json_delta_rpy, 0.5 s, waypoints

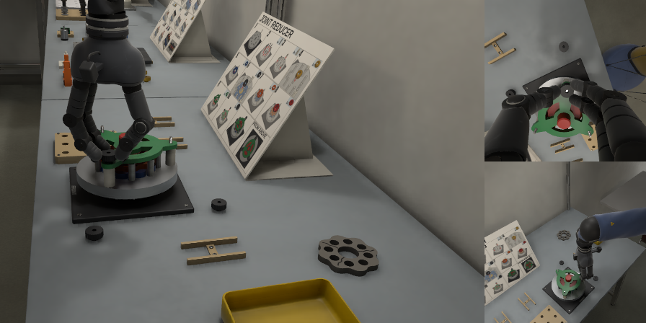R 432 -536 118, 0 0 -100, -69 72 0, 15, tips 0 -20 176, 15 18 178, -15 18 178. Base. Camera 140 -1259 450, 56 72 -41, 81 -58 8

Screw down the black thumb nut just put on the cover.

{"arm": {"position": {"x": -2.6, "y": -1.1, "z": 0.4}, "rotation": {"roll": -0.1, "pitch": -0.2, "yaw": -54.2}, "grip": 0.01, "thumb": {"thumb_x": 0.0, "thumb_y": 8.6, "thumb_z": -3.4}, "index": {"index_x": 0.0, "index_y": -7.0, "index_z": -2.4}, "middle": {"middle_x": 0.0, "middle_y": -7.0, "middle_z": -2.4}}, "base": {"forward": 0.0, "left": 0.1, "turn_left": 0.0}}
